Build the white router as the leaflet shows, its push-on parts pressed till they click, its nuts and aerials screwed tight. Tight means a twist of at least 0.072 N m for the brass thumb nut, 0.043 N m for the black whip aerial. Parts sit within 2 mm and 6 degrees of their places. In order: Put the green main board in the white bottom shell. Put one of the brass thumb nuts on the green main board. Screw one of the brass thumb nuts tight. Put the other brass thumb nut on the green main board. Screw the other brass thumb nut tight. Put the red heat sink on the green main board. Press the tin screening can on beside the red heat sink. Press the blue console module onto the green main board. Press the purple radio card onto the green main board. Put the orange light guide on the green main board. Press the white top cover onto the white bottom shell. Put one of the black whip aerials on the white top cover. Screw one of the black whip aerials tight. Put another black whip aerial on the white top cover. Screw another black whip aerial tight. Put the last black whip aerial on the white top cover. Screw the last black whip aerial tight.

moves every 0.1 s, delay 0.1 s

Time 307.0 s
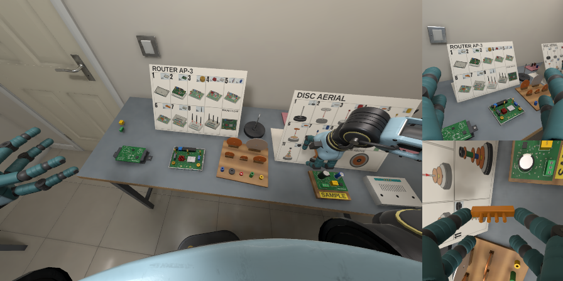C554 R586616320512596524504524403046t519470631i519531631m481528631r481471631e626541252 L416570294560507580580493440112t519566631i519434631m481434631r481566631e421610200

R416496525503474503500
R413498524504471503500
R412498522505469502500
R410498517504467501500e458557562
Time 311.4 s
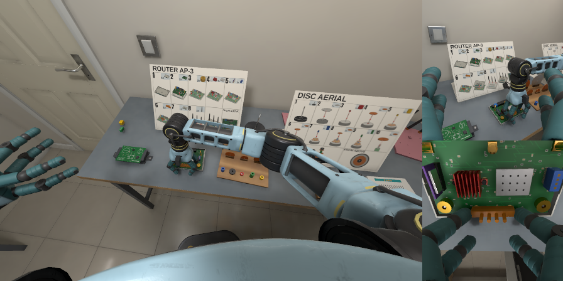C554 R474645319498598483600500490046t519470631i519531631m481528631r481471631e547586303 L416570293560507580580493440112t519566631i519434631m481434631r481566631e421610200

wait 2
Rt500501500i500499500
Rt500501500i500500499
Rt500498500i500502500m500502500r500498500
Rt500496500i500504500m500504500r500496500
hold
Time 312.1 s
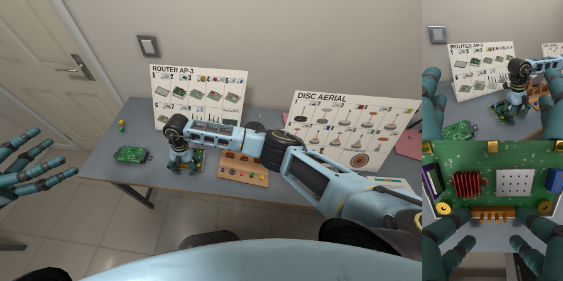C554 R474646319498598483600500490049t519468631i519533631m481530631r481470631e547586303 L416570293560507580580493440112t519566631i519434631m481434631r481566631e421610200

Ri500501500m500504500r500496500
hold
hold
R502491499
R502475499
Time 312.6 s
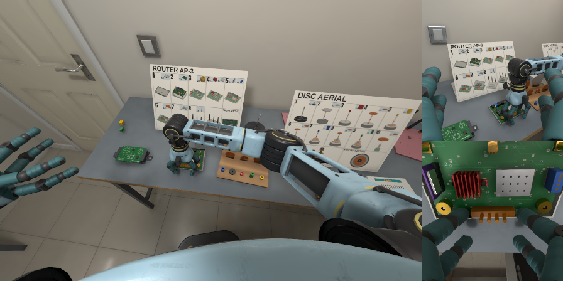C554 R474645319498598483600500490053t519466631i519534631m481533631r481466631e547586303 L416570293560507580580493440112t519566631i519434631m481434631r481566631e421610200

R505455499505503503500t500488500i500511500m500513500r500488500e513491508
R510436499512506507500t500477500i500523500m500524500r500476500e528488511
R523428499521510511500t500473500i500528500m500528501r500472501e548489510
R542431499527513515500i500523500m500523500r500476500e568491505
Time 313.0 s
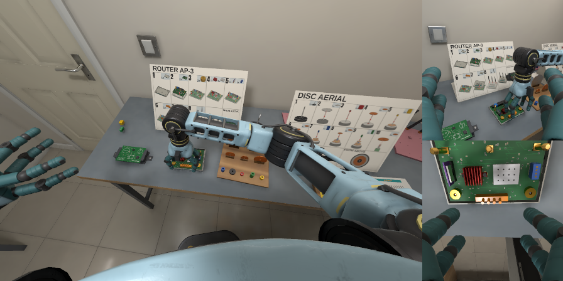C554 R476629319492599493599507486090t519446632i519552632m481552632r481448632e555583306 L416570293560507580580493440112t519566631i519434631m481434631r481566631e422610199

R562445499528514514500t500488499i500514499m500514499
R577463500523515511500r500494499
R585479502516516506500
R589491503508517501500
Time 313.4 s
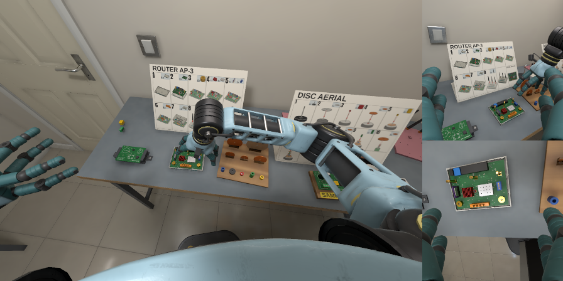C554 R496615320480595522593525475112t519434631i519566631m481565631r481434631e581581303 L416570293560507580580493440112t519566631i519434631m481434631r481566631e421610200

R590496504503518498500
R591499504500519496500
R592500503498520495500
R592500504498521495500
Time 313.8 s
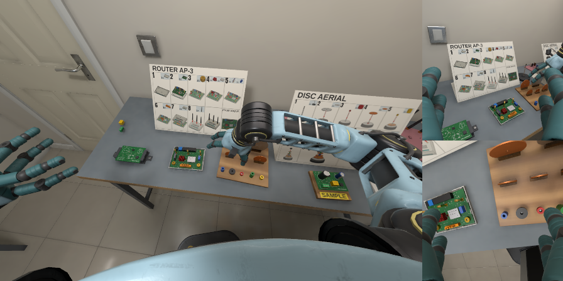C554 R523614322486595528587525458112t519434631i519566631m481566631r481434631e604575291 L416570294560507580580493440112t519566631i519434631m481434631r481566631e421609200

R592500504498521495500
R592500504499521495500
R591500502499522495500
R591499500500522495500
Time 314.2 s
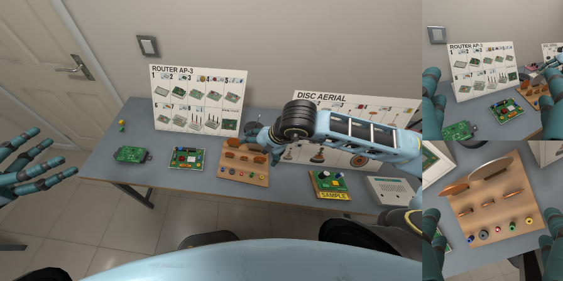C554 R551614323497596528576521439112t519434631i519566631m481566631r481434631e621561272 L416570294560507580580493440112t519566631i519434631m481434631r481566631e421610200

R591499497500522495500
R591498493500522496500
R590498489500523496500
R589498484500523496500e497451444
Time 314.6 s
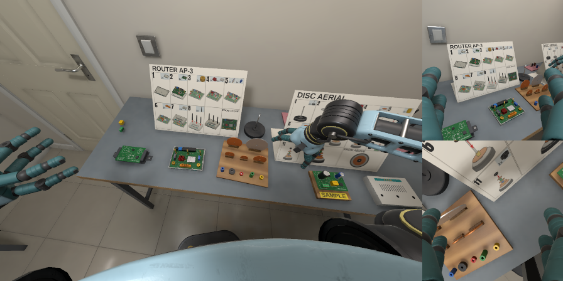C554 R580614322507596527561518422112t519434631i519566631m481566631r481434631e626543253 L416570294560507580580493440112t519566631i519434631m481434631r481566631e420610200

R588499480500522496500e492458448
R587499477500522496500e490465451
R587499476501521496500
R587499475501521495500
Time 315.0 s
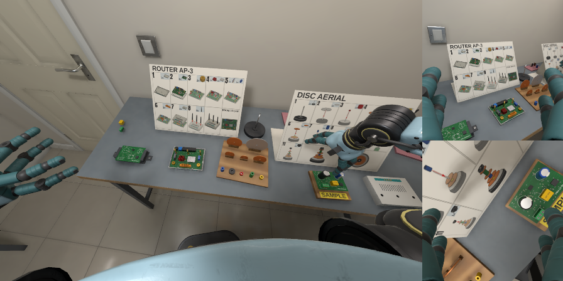C554 R607614316516595525542516410112t519434631i519566631m481566631r481434631e623531237 L416570294560507580580493440112t519566631i519434631m481434631r481566631e421610200

R587499474501520495500
R587499474501519495500
R587499474500519496500
R587499474499518497500e497498491
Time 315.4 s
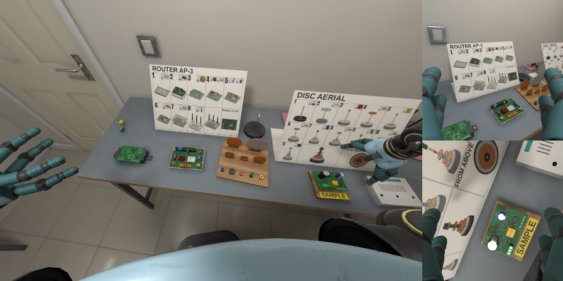C554 R634614308525594522523516404112t519434631i519566631m481566631r481434631e620525230 L416570294560507580580493440112t519566631i519434631m481434631r481566631e421610200

R587501474495517501500e503507500
R587505475491516506500e509517511
R581516478488514511500
R571531482488513514500
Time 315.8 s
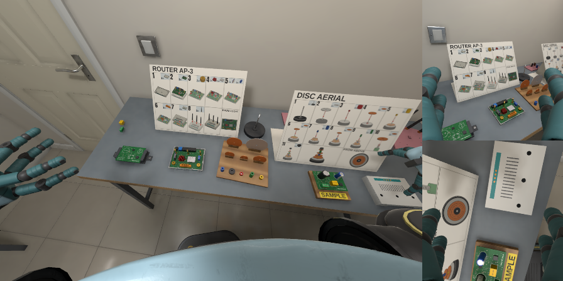C554 R661616300524597510504509401112t519434631i519566631m481566631r481434631e622529231 L416570294560507580580493440112t519566631i519434631m481434631r481566631e421610200

R553542487490510514500
R533547492494508510500
R516542496496505506500
R505532498
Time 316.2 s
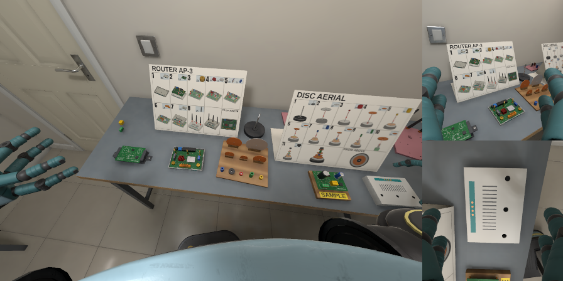C554 R675629296511599500494501400112t519434631i519566631m481566631r481434631e625540242 L416569294560507580580493440112t519566631i519434631m481434631r481566631e420610200

R500521499
hold
hold
hold
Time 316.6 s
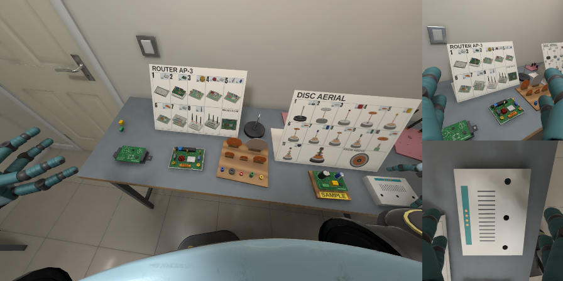C554 R675634296510599499493500400112t519434631i519566631m481566631r481434631e626542245 L416570294560507580580493440112t519566631i519434631m481434631r481566631e420610200

hold
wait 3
R498499500
R497499501
hold
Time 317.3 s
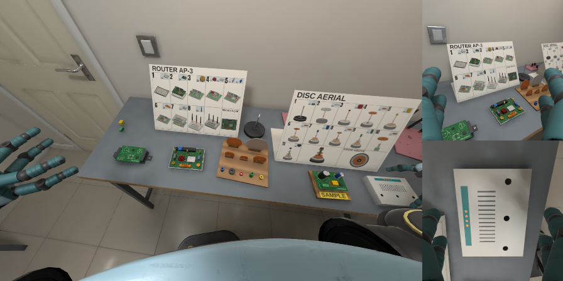C554 R675634296510599499493500400112t519434631i519566631m481566631r481434631e626542245 L416570294560507580580493440112t519566631i519434631m481434631r481566631e420610200

R497499500
hold
hold
hold
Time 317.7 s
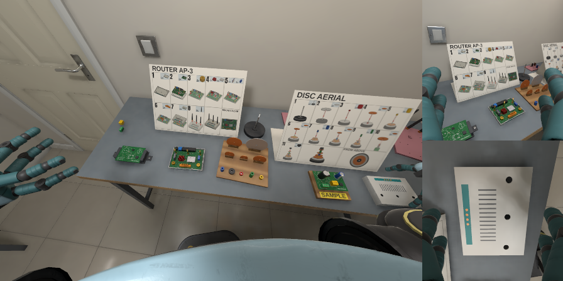C554 R675634296510599499493500400112t519434631i519566631m481566631r481434631e626542245 L416570294560507580580493440112t519566631i519434631m481434631r481566631e420610200

R499507499
R499516499
R499524499
R499528499
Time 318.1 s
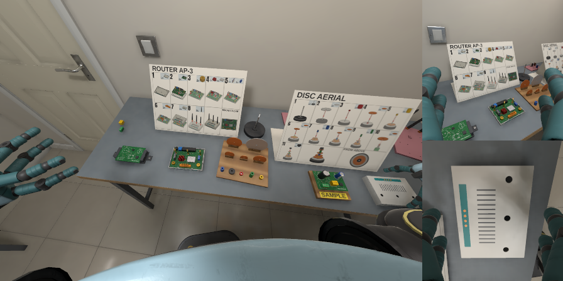C554 R675638296510599499493500400112t519434631i519566631m481566631r481434631e626544247 L416570294560507580580493440112t519566631i519434631m481434631r481566631e420610200

R499526499
R499521499
R499512499
R499506499
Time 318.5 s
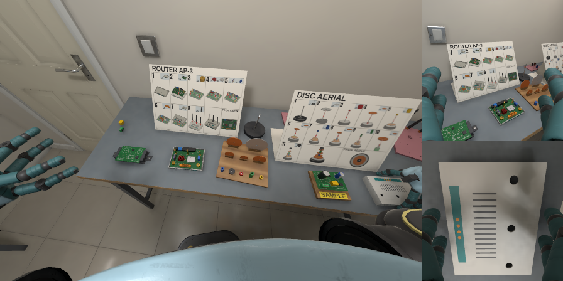C554 R674646296510599499493499400112t519434631i519566631m481566631r481434631e626547250 L416570294560507580580493440112t519566631i519434631m481434631r481566631e420610200

hold
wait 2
Rt500505500i500495500m500495500r500505500
hold
Rt500505500i500495500m500495500r500505500
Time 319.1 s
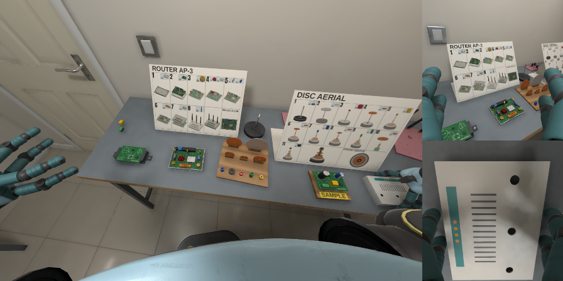C554 R675646296510599499493500400111t519436631i519564631m481564631r481436631e626547250 L416570294560507580580493440112t519566631i519434631m481434631r481566631e420610200

Rt500502500i500499500m500499500r500501500
Rt500505502i500492503m500491503r500509503
Rt500510503i500483504m500482504r500518504
Rt500514503i500476504m500476504r500524504
R499497500i500478504
R499494500
R499490500
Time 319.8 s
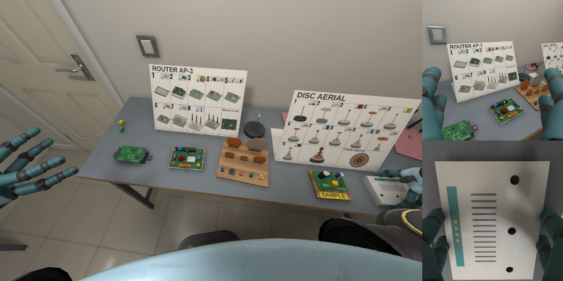C554 R675646296510599499493499400103t519441632i519560632m481560632r481440632e626547250 L416570294560507580580493440112t519566631i519434631m481434631r481566631e420610200

R499488499
R499490499
hold
hold
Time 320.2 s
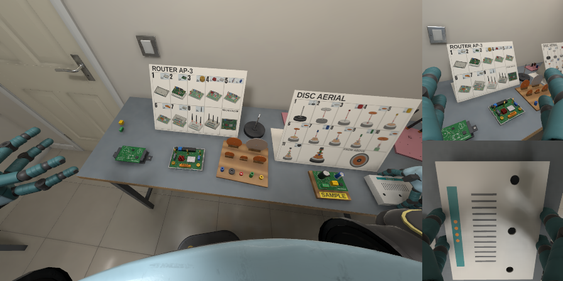C554 R675643296510599499493500400103t519441632i519560632m481560632r481440632e626545249 L416570294560507580580493440112t519566631i519434631m481434631r481566631e420610200

hold
hold
R499482499
R499464499501499500500
R498441499500494500500e498480474
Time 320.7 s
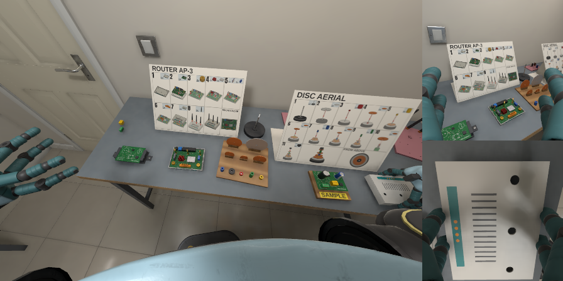C554 R674641296510599499493500400103t519441632i519560632m481560632r481440632e626543247 L416570294560507580580493440112t519566631i519434631m481434631r481566631e420609200

R493427501499487501500e495476470
R482420503498481502500
R468423507498476502500
R449438511498473502500
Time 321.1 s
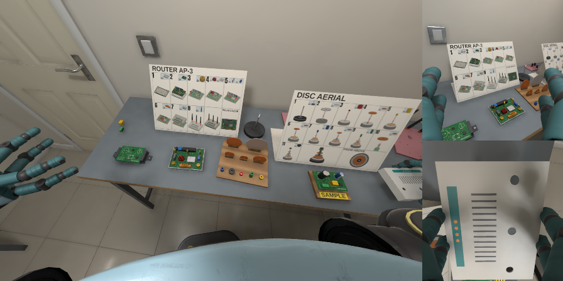C554 R672620296510600500506499400103t519441632i519560632m481560632r481440632e624535238 L416570294560507580580493440112t519566631i519434631m481434631r481566631e420610200

R433455515497470503500
R421474518497467503500
R414486519497464503500e497495492
R412495520497462504500
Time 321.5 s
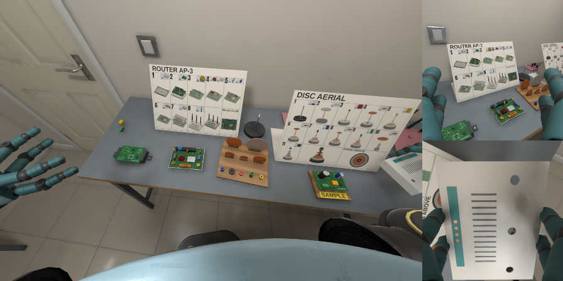C554 R652606301508600500537497407103t519441632i519560632m481560632r481440632e622530232 L416570294560507580580493440112t519566631i519434631m481434631r481566631e420610200

R410498520497461504500
R410499521498459504500
R410499520498458504500
R410500520499457504500
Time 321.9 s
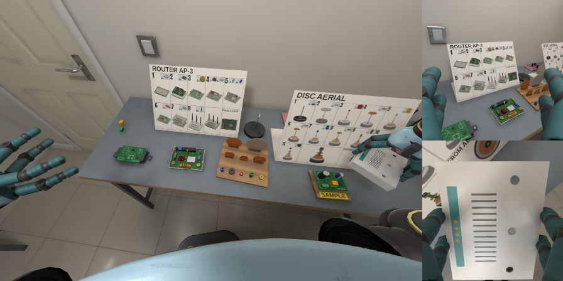C554 R626605308506600500572496430103t519441632i519560632m481560632r481440632e623531235 L416570294560507580580493440112t519566631i519434631m481434631r481566631e420610200

R410500519499456505500
R409500518499455505500
R409500515499454505500
R408500511500454504500
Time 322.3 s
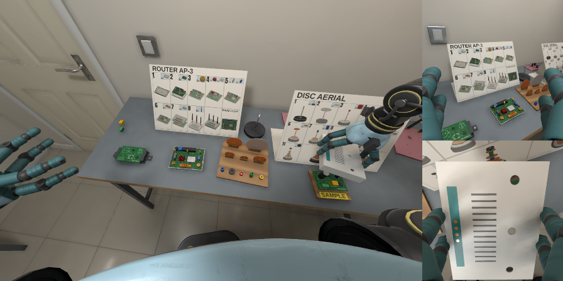C554 R598605314502600500595498470103t519441632i519560632m481560632r481440632e626538247 L416570294560507580580493440112t519566631i519434631m481434631r481566631e421610200

R408499506501454504500
R408499501501454504500
R408499496501455504500
R409499492501456504500e473551567
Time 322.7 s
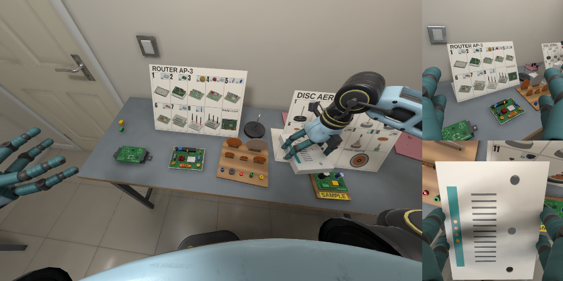C554 R570606316499600500598501519103t519441632i519560632m481560632r481440632e624554265 L416570294560507580580493440112t519566631i519434631m481434631r481566631e421610200

R409499490502457504500
R410499488502458504500
R410499487503459503500
R410498486503461503500e435524563
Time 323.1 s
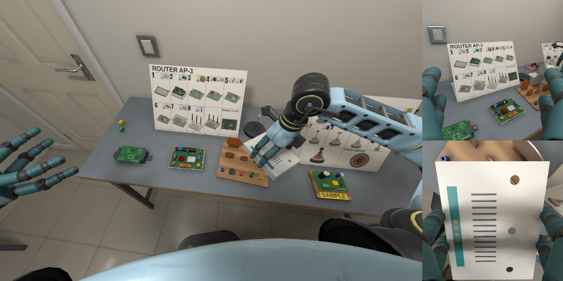C554 R542605314495600500579504561103t519441632i519560632m481560632r481440632e611568287 L416570294560507580580493440112t519566631i519434631m481434631r481566631e421609200

R410498486503462503500e431507559
R410499486503464503500e428496553
R411502486503466503500e424495544
R413511487503468503500
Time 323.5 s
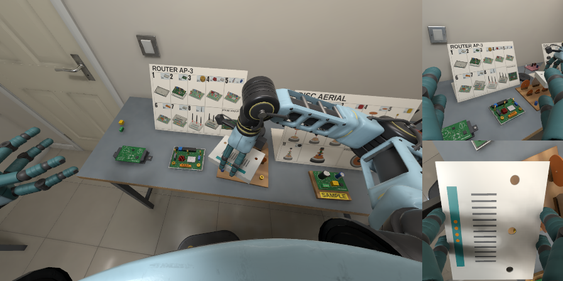C554 R514605310493600500549503587103t519441632i519560632m481560632r481440632e588570304 L416570294560507580580493441112t519566631i519434631m481434631r481566631e421609200

R418522487503471503500
R434539489502474503500
R452552492502478503500
R472557495502485503500
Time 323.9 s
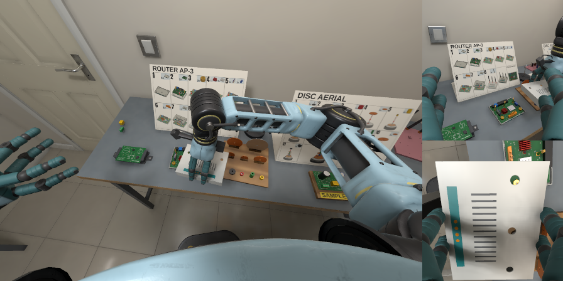C554 R490613307492600500519501598103t519441632i519560632m481560632r481440632e569573310 L416570293560507580580493441112t519566631i519434631m481434631r481566631e422610200

R487553497
R497541499501496502500
R501529499
R502517500
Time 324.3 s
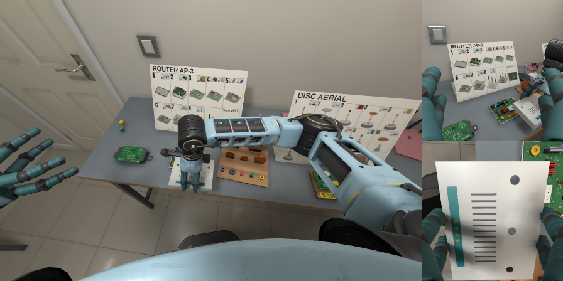C554 R485628306490600501508500600103t519441632i519560632m481560632r481440632e566578308 L416570293560507580580493440112t519566631i519434631m481434631r481566631e421610200

hold
hold
hold
hold
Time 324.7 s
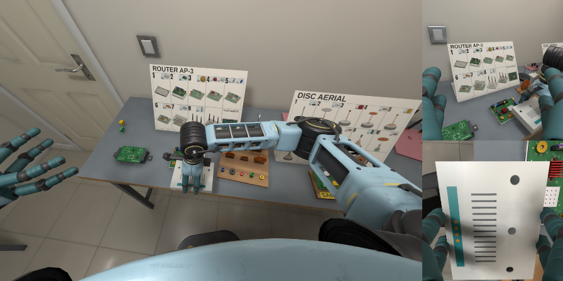C554 R485632306490599501508500600103t519441632i519560632m481560632r481440632e567579308 L416570293560507580580493440112t519566631i519434631m481434631r481566631e421610200

hold
hold
hold
R503500499
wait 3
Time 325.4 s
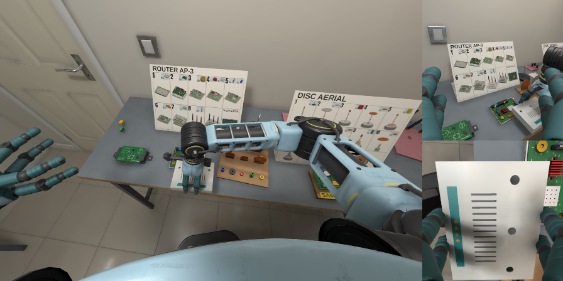C554 R485632306490599501508500600103t519441632i519560632m481560632r481440632e567579308 L416570293560507580580493440112t519566631i519434631m481434631r481566631e421610200

hold
R497498509
R493498521t500522503i500465502m500463502r500537502
R487497537t500533502i500449498m500448498r500552498
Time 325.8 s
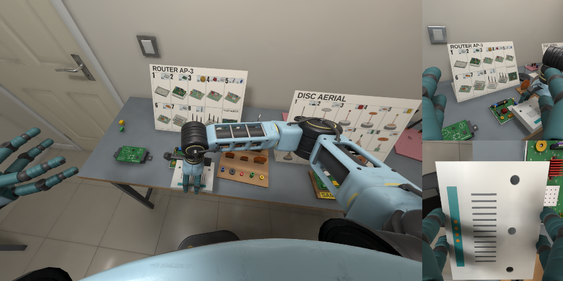C554 R484632309490599500508500600103t519441632i519560632m481560632r481440632e566579308 L416570294560507580580493440112t519566631i519434631m481434631r481566631e421610200

R483497549t500533502i500448498m500446498r500553498
R480499556m500446497r500553497
R479503557501501501500t500533502i500448497
R483512547
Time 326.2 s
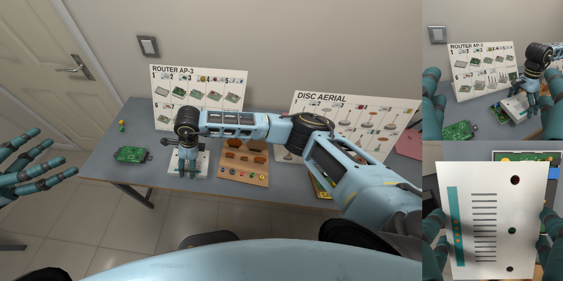C554 R479632324490600500509501600102t519442632i519559632m481559632r481441632e559576309 L416570293560507580580493440112t519566631i519434631m481434631r481566631e421610199

R488520534
R494524520
R497523509
R500518503
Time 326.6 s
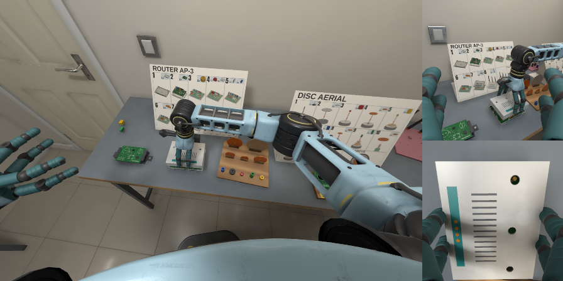C554 R476638333490599500509501600102t519442632i519559632m481559632r481441632e554577309 L416570293560507580580493440112t519566631i519434631m481434631r481566631e422610199

R500512500
R501509499
R501507499
R501506500
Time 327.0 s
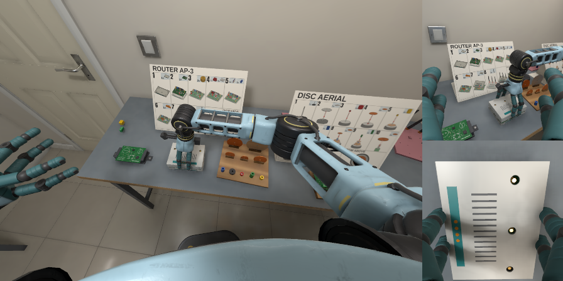C554 R475642333490599501509500600102t519442632i519559632m481559632r481441632e553578308 L416570293560507580580493440112t519566631i519434631m481434631r481566631e421610199

R501505500
R501505500
R501506499
R501507499
